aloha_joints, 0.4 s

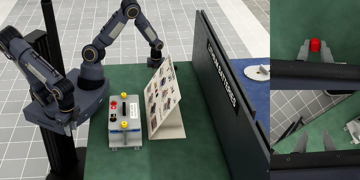R joints 23 -6 7 118 -21 64 -10, 305 -339 1095, 0 0 -100, -4 100 0, 33. L joints 9 33 -44 109 16 32 -122, 333 466 902, 0 0 -100, 90 44 0, 24. Torso joints 584. Base. Camera 1061 -1100 2071, -40 70 -60, 88 47 -3
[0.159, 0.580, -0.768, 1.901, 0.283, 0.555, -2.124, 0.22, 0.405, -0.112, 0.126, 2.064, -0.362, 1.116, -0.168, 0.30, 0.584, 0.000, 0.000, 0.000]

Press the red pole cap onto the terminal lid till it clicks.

[-0.264, 0.349, -1.071, 2.117, 0.083, 0.607, -1.866, 0.00, 0.405, -0.110, 0.126, 2.063, -0.363, 1.115, -0.168, 0.30, 0.584, 0.000, 0.000, 0.000]
